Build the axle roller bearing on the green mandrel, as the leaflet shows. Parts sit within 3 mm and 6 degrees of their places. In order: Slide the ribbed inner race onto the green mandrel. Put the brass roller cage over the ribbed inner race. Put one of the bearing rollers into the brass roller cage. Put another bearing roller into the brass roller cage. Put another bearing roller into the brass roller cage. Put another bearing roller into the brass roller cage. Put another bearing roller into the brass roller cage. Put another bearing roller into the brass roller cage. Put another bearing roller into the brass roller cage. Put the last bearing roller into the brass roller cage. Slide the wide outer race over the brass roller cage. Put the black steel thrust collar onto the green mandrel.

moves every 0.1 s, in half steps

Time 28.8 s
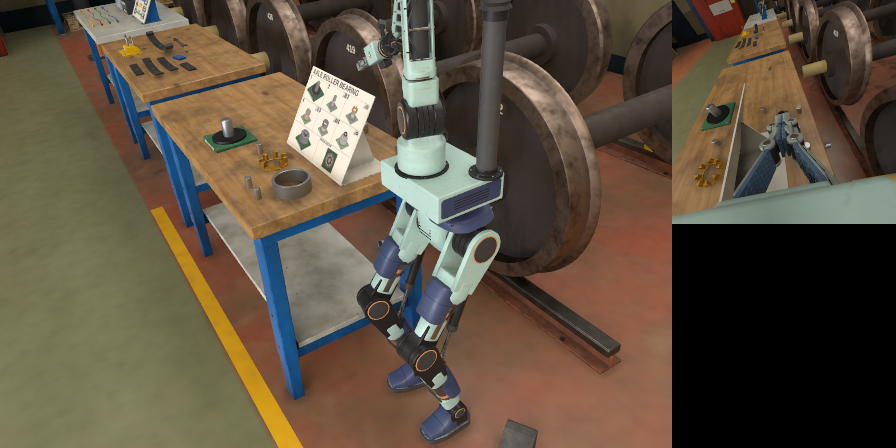C533 R514644726457550575587500549000e546550607

R506500499500502500500 B499500505
R504500500 B499500504
R503500501
R504500500 B499500501
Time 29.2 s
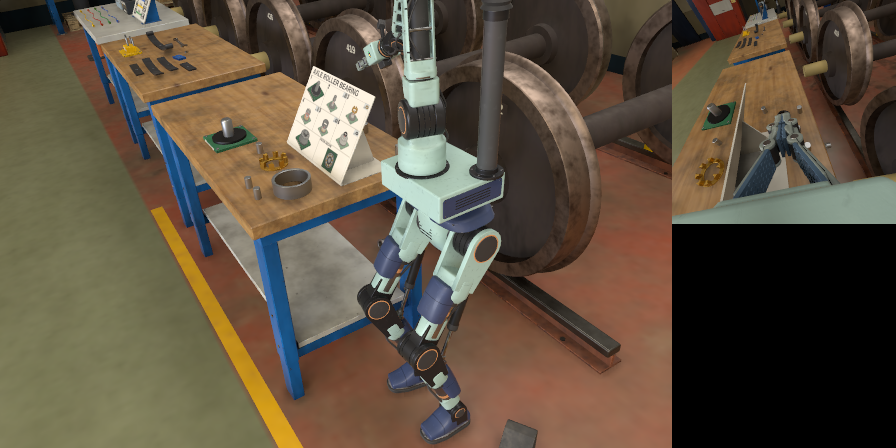C533 R514644725457550575587500550000e546550606

R501500497500502500500 B497500500
R494500496 B495500500
R487500495 B493500500
R485500491 B492499500
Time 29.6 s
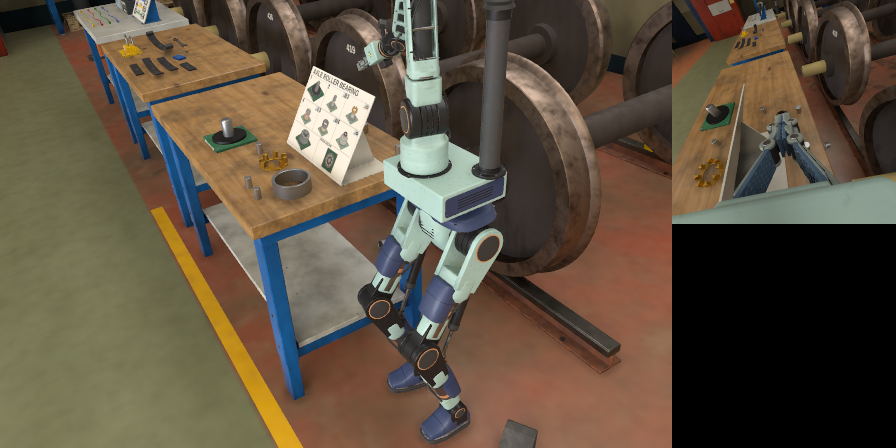C533 R514644726458550575587500549000e548550607

R488500492 B492499500
R489500494 B493500500
hold
hold
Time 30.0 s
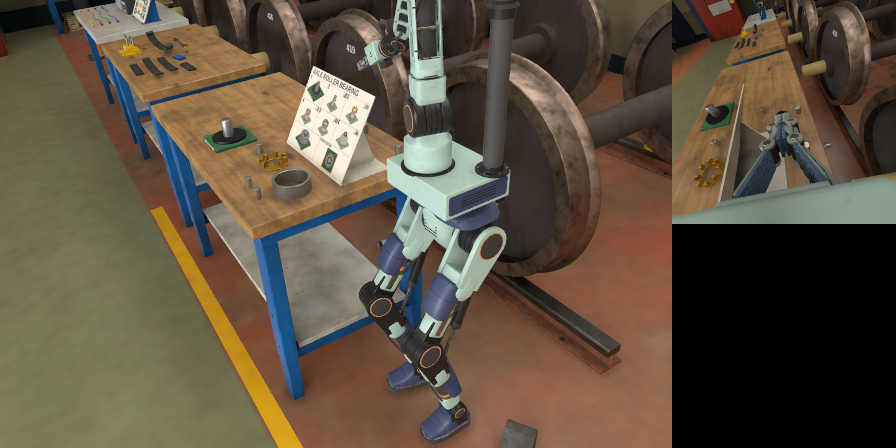C533 R515644726458550575587500549000e550550607

hold
hold
R500500500
hold
hold
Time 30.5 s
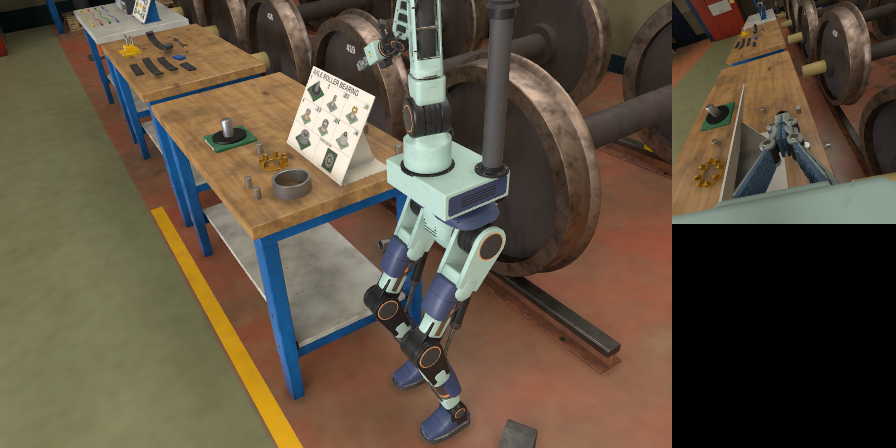C533 R514644726458550575587500549000e550550607

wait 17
B500500498
B500500495
B500500491
B500500488
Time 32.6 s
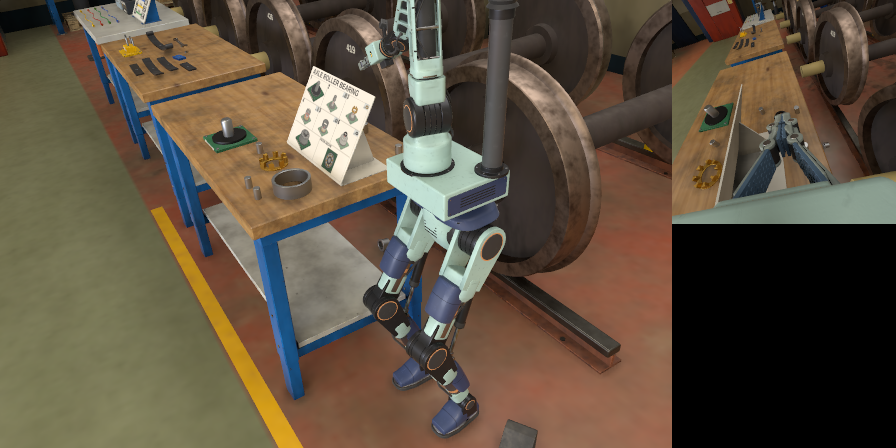C533 R516644726459550576588500548000e550550607

B500500484
B500500480
B500500476
B500500473
